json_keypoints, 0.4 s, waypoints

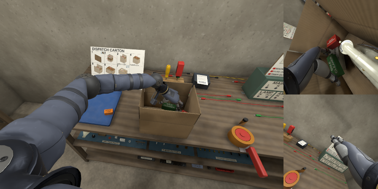R 548 -428 426, 52 11 -85, 83 18 53, 30, tips 56 104 74, 27 144 97, 4 153 102, -18 145 97, -40 123 85. L 635 69 107, 26 7 -96, -10 99 5, 96, tips 15 12 123, 23 -106 124, 6 -106 125, -10 -40 66, -21 -39 59. Base. Head 23 46. Camera 124 32 693, 64 28 -71, 40 -92 0
{"right": {"points": [485.9, -441.5, 527.3, 527.4, -432.7, 412.4, 568.6, -423.7, 438.7], "thumb": [55.7, 103.7, 74.1], "index": [27.1, 143.6, 97.1], "middle": [4.2, 153.3, 102.1], "ring": [-17.6, 145.0, 97.4], "little": [-40.0, 122.8, 85.2]}, "left": {"points": [603.7, 60.6, 222.8, 628.8, 127.1, 110.0, 640.6, 11.8, 104.4], "thumb": [14.7, 12.3, 122.7], "index": [23.4, -105.8, 124.3], "middle": [5.9, -106.4, 125.4], "ring": [-10.1, -40.4, 66.0], "little": [-21.3, -38.9, 59.3]}, "base": [0.0, 0.0, 0.000], "head": [0.409, 0.795]}

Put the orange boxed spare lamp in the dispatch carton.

{"right": {"points": [485.9, -441.7, 527.2, 527.4, -432.9, 412.3, 568.6, -423.9, 438.6], "thumb": [55.5, 103.9, 74.5], "index": [26.9, 143.1, 97.2], "middle": [4.3, 153.0, 102.4], "ring": [-17.5, 144.7, 97.6], "little": [-40.1, 122.7, 84.5]}, "left": {"points": [604.2, 60.7, 369.9, 629.3, 127.2, 257.1, 641.1, 11.9, 251.5], "thumb": [14.7, 12.5, 123.5], "index": [23.4, -105.7, 124.3], "middle": [5.9, -106.6, 125.4], "ring": [-10.2, -40.0, 65.6], "little": [-21.0, -39.5, 58.7]}}
